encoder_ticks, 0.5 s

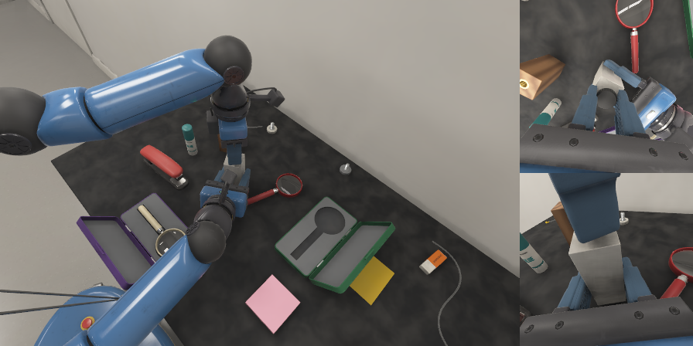R joints 1 0 95 47 -38 129, 621 -121 36, 83 44 -34, 47 -88 0, 44. L joints -32 55 49 0 -104 170, 617 -123 122, 0 0 -100, -67 -74 0, 28. Torso joints 669. Base. Camera 333 -415 619, 46 35 -82, 64 -77 3
2054,2047,3133,2584,1620,3516,44,1681,2673,2605,2049,865,3984,28,669,0,0,2048

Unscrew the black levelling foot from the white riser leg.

2055,2047,3132,2585,1620,3517,34,1682,2675,2601,2048,867,3983,41,669,0,0,2048
